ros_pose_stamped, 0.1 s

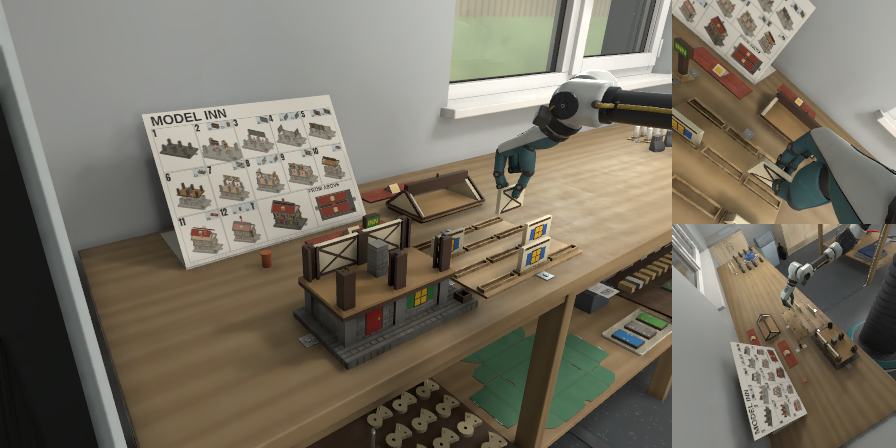R 491 -551 100, 0 -1 -100, 96 -28 1, 4, tips 15 37 124, 24 56 125, 6 56 125, -10 40 60, -21 39 55. Base. Camera 266 332 400, 55 -73 -40, -80 -59 -2
pose: {position: {x: 0.4907, y: -0.5514, z: 0.1002}, orientation: {x: 0.800, y: 0.601, z: -0.001, w: 0.004}}
gripper: {position: 0.0040}
thumb: {thumb_x: 0.0150, thumb_y: 0.0369, thumb_z: 0.1244}
index: {index_x: 0.0235, index_y: 0.0562, index_z: 0.1255}
middle: {middle_x: 0.0063, middle_y: 0.0555, middle_z: 0.1254}
ring: {ring_x: -0.0097, ring_y: 0.0401, ring_z: 0.0603}
little: {little_x: -0.0206, little_y: 0.0391, little_z: 0.0546}
base: {forward: 0.0000, left: 0.0000, turn_left: 0.000}

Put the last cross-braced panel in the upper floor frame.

pose: {position: {x: 0.5014, y: -0.5018, z: 0.1236}, orientation: {x: 0.747, y: 0.665, z: -0.005, w: 0.009}}
gripper: {position: 0.0000}
thumb: {thumb_x: 0.0157, thumb_y: 0.0465, thumb_z: 0.1213}
index: {index_x: 0.0231, index_y: 0.0527, index_z: 0.1241}
middle: {middle_x: 0.0060, middle_y: 0.0509, middle_z: 0.1232}
ring: {ring_x: -0.0098, ring_y: 0.0402, ring_z: 0.0584}
little: {little_x: -0.0206, little_y: 0.0391, little_z: 0.0534}
base: {forward: 0.0001, left: 0.0002, turn_left: 0.000}
